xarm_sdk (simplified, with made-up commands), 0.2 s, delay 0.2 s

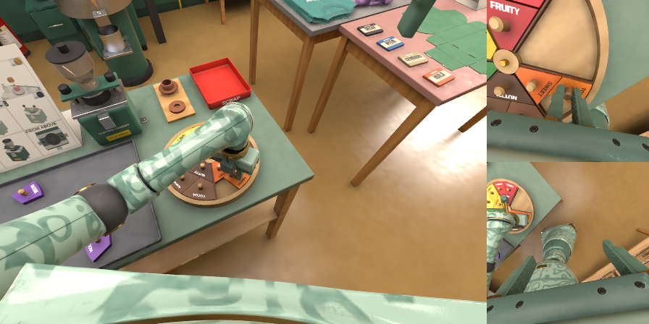R 362 -197 1285, 0 0 -100, 0 -100 0, 110. L 423 49 843, 0 0 -100, -36 -93 0, 13. Base. Camera 122 5 1397, 53 4 -85, 8 -100 0
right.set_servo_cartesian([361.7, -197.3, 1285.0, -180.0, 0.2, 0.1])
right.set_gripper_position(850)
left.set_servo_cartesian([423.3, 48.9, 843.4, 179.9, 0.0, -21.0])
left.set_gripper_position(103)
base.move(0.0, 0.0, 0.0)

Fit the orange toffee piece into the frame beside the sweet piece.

right.set_servo_cartesian([361.6, -197.2, 1285.0, -180.0, 0.2, 0.1])
left.set_servo_cartesian([423.1, 48.4, 842.3, 179.9, -0.1, -21.0])
left.set_gripper_position(195)
base.move(-0.1, 0.0, 0.0)
